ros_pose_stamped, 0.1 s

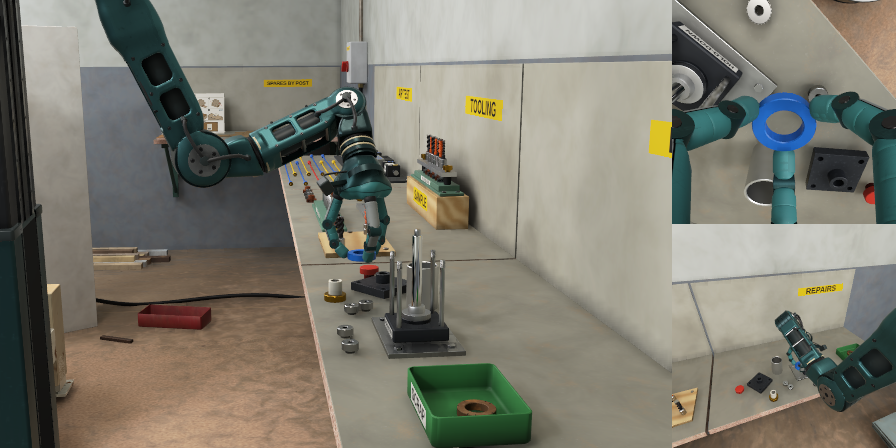R 472 -31 129, 0 0 -100, -14 99 0, 43, tips 0 -29 152, 26 15 152, -26 15 152. Base. Camera 192 -1298 433, 18 96 -20, 98 -18 -1
pose: {position: {x: 0.4719, y: -0.0309, z: 0.1294}, orientation: {x: -0.068, y: 0.998, z: -0.002, w: 0.000}}
gripper: {position: 0.0427}
thumb: {thumb_x: 0.0000, thumb_y: -0.0293, thumb_z: 0.1520}
index: {index_x: 0.0259, index_y: 0.0150, index_z: 0.1523}
middle: {middle_x: -0.0257, middle_y: 0.0149, middle_z: 0.1524}
base: {forward: 0.0000, left: 0.0000, turn_left: 0.000}

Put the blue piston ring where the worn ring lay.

pose: {position: {x: 0.4778, y: 0.0097, z: 0.0980}, orientation: {x: -0.068, y: 0.998, z: 0.001, w: 0.000}}
gripper: {position: 0.0282}
thumb: {thumb_x: 0.0000, thumb_y: -0.0191, thumb_z: 0.1485}
index: {index_x: 0.0123, index_y: 0.0070, index_z: 0.1468}
middle: {middle_x: -0.0114, middle_y: 0.0072, middle_z: 0.1466}
base: {forward: 0.0001, left: 0.0000, turn_left: 0.000}
